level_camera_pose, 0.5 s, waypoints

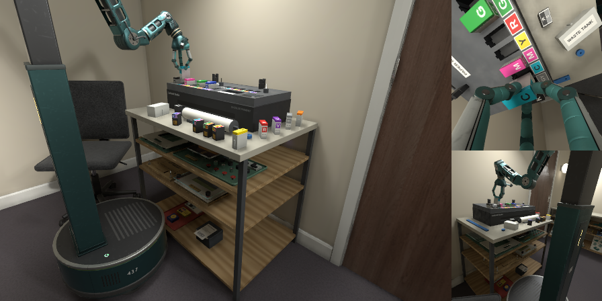R -240 86 1401, 2 99 13, -97 -1 24, 22, tips 0 -19 152, 16 9 151, -19 11 152. Base. Camera 1107, 1 38 92, 100 -2 0
R440522600502599513403499524022t500500500i500500500m500500500 B500500500

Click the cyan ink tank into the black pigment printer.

R441527600503599515403500524007t499517492i483492491m520485488
